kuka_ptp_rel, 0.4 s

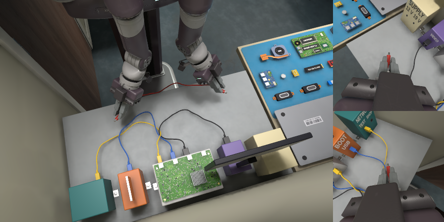R joints -32 34 64 82 84 -40 -1, 386 -154 94, 40 -50 -77, -77 -63 1, 10. L joints -18 37 57 96 52 -46 13, 389 217 93, 46 45 -77, 69 -72 0, 10. Torso joints 855. Base. Camera 684 -57 813, -34 8 -94, 27 96 -1

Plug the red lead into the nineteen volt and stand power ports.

R: PTP_REL {A1 -7.68, A2 5.05, A3 -7.17, A4 -3.95, A5 -0.41, A6 1.48, A7 -9.64}
R: GRIP(0.0)
L: PTP_REL {A1 15.07, A2 -1.33, A3 1.47, A4 -1.61, A5 -23.62, A6 -1.88, A7 -6.35}
L: GRIP(0.0)
